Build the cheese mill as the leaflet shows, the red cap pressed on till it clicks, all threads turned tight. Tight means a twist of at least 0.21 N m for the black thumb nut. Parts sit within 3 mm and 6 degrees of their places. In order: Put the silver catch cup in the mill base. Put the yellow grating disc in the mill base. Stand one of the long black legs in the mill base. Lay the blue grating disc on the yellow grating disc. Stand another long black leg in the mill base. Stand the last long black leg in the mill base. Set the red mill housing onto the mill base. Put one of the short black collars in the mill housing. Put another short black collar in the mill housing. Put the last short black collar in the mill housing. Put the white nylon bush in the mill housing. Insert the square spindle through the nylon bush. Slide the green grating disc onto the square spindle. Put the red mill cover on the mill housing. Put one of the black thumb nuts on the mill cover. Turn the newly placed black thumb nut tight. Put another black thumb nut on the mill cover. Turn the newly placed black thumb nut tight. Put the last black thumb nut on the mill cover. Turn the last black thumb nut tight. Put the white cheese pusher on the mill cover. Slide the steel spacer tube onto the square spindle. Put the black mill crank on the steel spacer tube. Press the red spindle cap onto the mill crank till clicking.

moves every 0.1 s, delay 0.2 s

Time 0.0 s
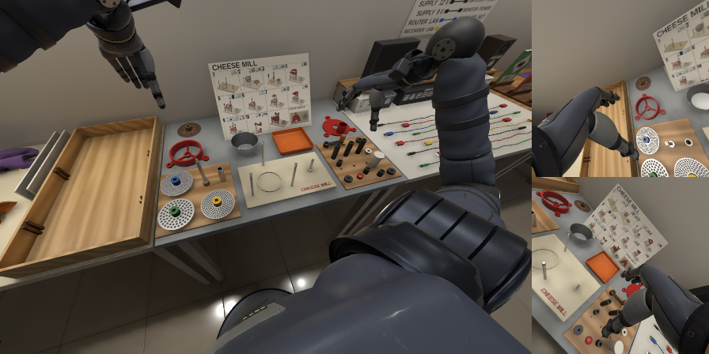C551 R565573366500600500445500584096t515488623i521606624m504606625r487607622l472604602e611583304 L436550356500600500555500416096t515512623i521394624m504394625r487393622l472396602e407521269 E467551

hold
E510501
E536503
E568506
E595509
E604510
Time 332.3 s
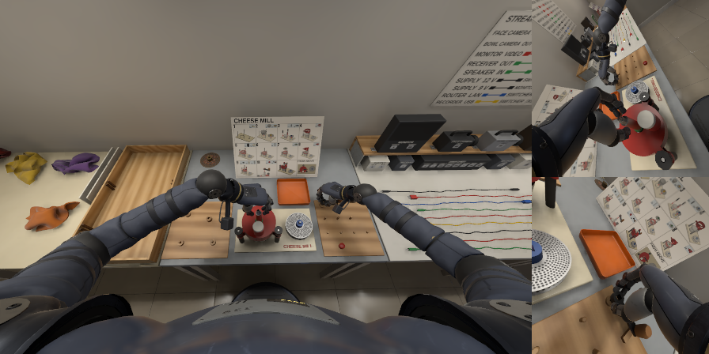C554 R565675348499600501442499581018t515529624i524562626m506562625r490542556l478542551e615602262 L494637317501600501404501473027t515474625i523432625m506432625r490460566l478461560e401605277 E500554

R476456489500498500500e509489502 L458488499499491500500
R469459487499497500500 L449497498499489500500
R465462486499497500500 L448500498500488500500
R462466484500497500500 L449502499500488500500
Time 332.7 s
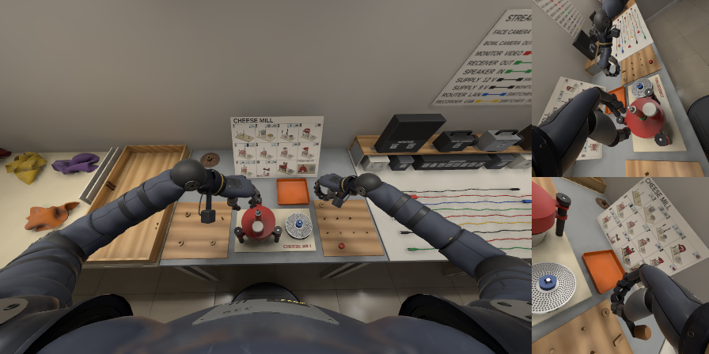C554 R555656344499600501439499580018t515529624i523562626m506562625r490543556l478542551e619597263 L479629317500600500408500462027t515474625i523432625m506432625r490460566l478461560e388597271 E500554

R461469483500497500500 L450503499500489500500
R460473482 L450504499500489501500
R458475482499497500500 L450504499500489501500
R456477482500496500500 L450505499500489500500
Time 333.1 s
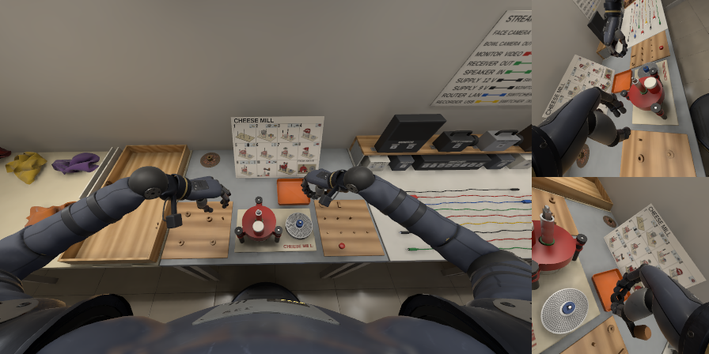C554 R538642336500600501437499577018t515529624i523562626m506562625r490543556l478542551e615600266 L457630316500600500416500446027t515474625i523432625m506432625r490460566l478461560e373584255 E500554

R455479481500497500500 L450507499500489500500
R454482480500497500500 L455508499500490500500
R454485481500496500500 L462508500500491500500
R454488481499496500500 L474508500500493500500
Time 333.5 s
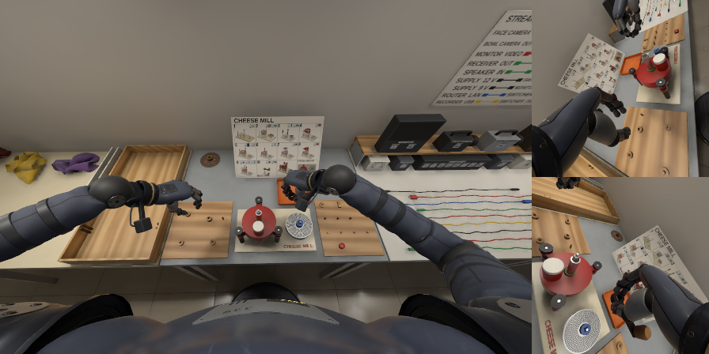C554 R519633328500600501433499574018t515529624i523562626m506562625r490543556l478542551e604606274 L436633316500600500426500433027t515474625i523432625m506432625r490460566l478461560e365564244 E500554

R454492481499497500500 L484508500
R460500483500497500500 L492505500500499500500
R468507486
R482508492501499498500
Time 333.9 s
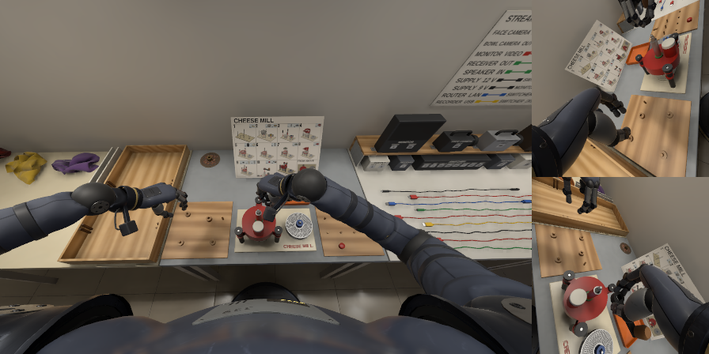C554 R499630320500600500429500571018t515529624i523562626m506562625r490543556l478542551e588612280 L427635316500600500430501429027t515474625i523432625m506432625r490460566l478461560e364557242 E500554

R494505497502499497500
hold
R501501500t501520494m500492496
hold
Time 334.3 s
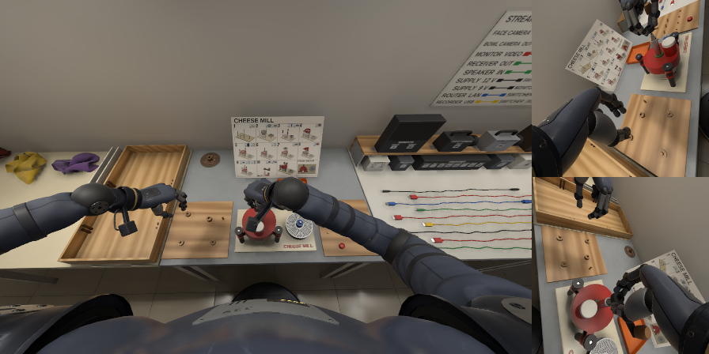C554 R494632318503600502428500570018t515529624i523562626m506562625r490543556l478542551e583613281 L427636315500600500430501429027t515474625i523432625m506432625r490460566l478461560e364557242 E500554

hold
R501501500499502500500
R501503500498503500500
R501506500498502500500
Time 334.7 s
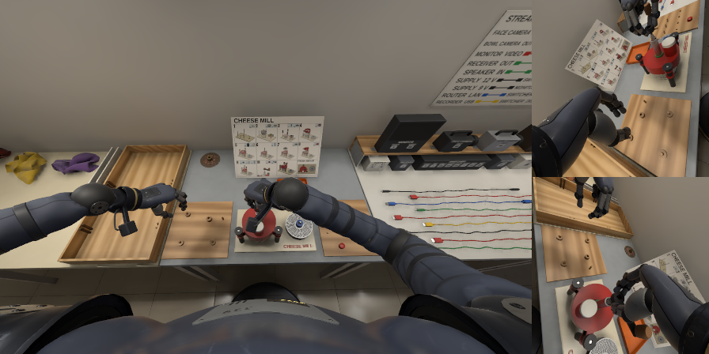C554 R495632318503600501429501570018t514529624i523562625m506562625r490543556l478542551e584613281 L427636315500600500430500429027t515474625i523432625m506432625r490460566l478461560e364557242 E500554

R501508500
R500508500
R500507500500499501500
R500505500500492501500
